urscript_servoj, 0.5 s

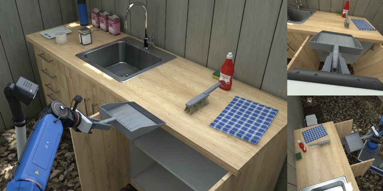R joints -93 -33 121 -44 60 61, 419 290 999, 58 54 -61, 68 -73 0, 22. Camera 633 -709 1824, -4 83 -55, 100 4 -1
servoj([-1.6194, -0.5735, 2.1105, -0.7689, 1.0542, 1.0671])
rq_move(212)

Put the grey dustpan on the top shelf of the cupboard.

servoj([-1.6226, -0.5869, 2.3616, -0.8855, 0.8950, 1.2795])
rq_move(232)
